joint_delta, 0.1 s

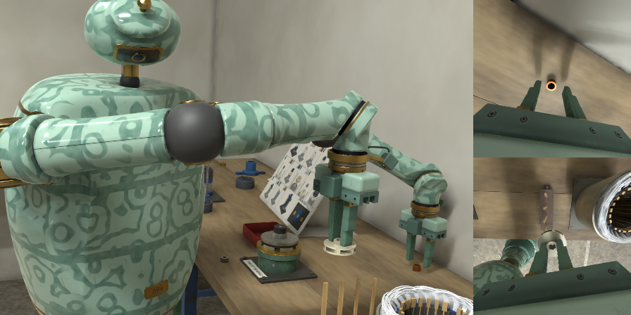R joints 109 -20 -92 55 139 -112 37, 442 162 1086, 1 -1 -100, 96 -27 1, 18. L joints 98 73 -127 50 -86 75 -155, 392 690 882, -1 1 -100, 96 -26 -1, 42. Torso joints 341. Base. Camera 886 -678 1412, -62 76 -20, 77 64 5

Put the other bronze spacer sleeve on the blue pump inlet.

R500500500500500500500493 L469492508487524479498500 B500500500
